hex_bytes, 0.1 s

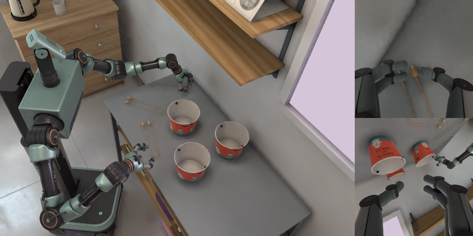R -79 1275 835, 50 48 72, -62 -38 69, 38, tips 0 -28 145, 12 27 146, -12 27 146. L 131 1528 1503, 48 87 -4, -46 21 -86, 21, tips 0 20 130, 12 -18 130, -12 -18 130. Base. Camera 1576, 3 77 63, 100 -4 0

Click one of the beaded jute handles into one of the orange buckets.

800800800800800800B25800800800800800800800800800800800800800800800D4D800800800800800800800800800800800800
